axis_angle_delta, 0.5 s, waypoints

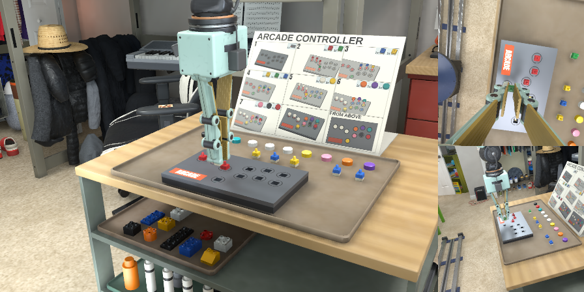R 712 178 90, 1 1 -100, 100 1 1, 13. Camera 35 -286 418, 77 53 -36, 55 -83 -4

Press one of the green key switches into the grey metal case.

position: -1.1 -0.4 -1.0; rotation: -0.14 0.74 -0.66 1.1; gripper: 0.0
